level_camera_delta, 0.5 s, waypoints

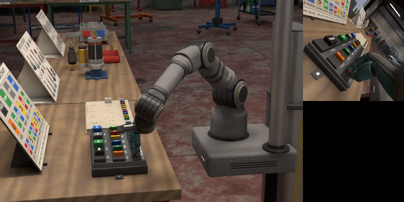R -53 582 1416, -3 100 9, -22 -10 97, 0, tips 12 33 104, 19 47 105, 6 45 105. Base. Camera 628, 0 29 96, 100 1 0

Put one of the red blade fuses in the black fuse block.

R500510500499501500501t501516493i499492497m499492496 B500501499
